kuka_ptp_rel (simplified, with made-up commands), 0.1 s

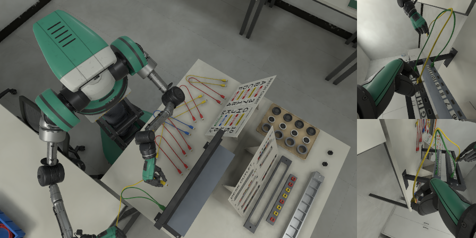R joints 42 46 -11 63 102 -71 -137, 637 -389 128, 79 13 -59, -15 99 1, 3, tips 15 33 124, 16 57 126, 6 45 63, -10 43 56, -22 42 51. L joints 66 9 -52 102 23 -74 -31, 585 -83 298, 78 17 -60, -22 98 0, 3, tips 15 -33 124, 16 -58 125, 6 -45 62, -10 -43 56, -22 -42 51. Torso joints 228. Base. Camera 705 -97 1310, -26 25 -93, 70 72 0

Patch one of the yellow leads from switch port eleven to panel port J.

R: PTP_REL {A1 -0.58, A2 1.10, A3 0.58, A4 3.26, A5 0.26, A6 -0.61, A7 2.38}
R: GRIP(0.0)
L: PTP_REL {A1 0.40, A2 -0.16, A3 0.06, A4 -0.30, A5 0.48, A6 0.12, A7 -0.57}
L: GRIP(0.0)
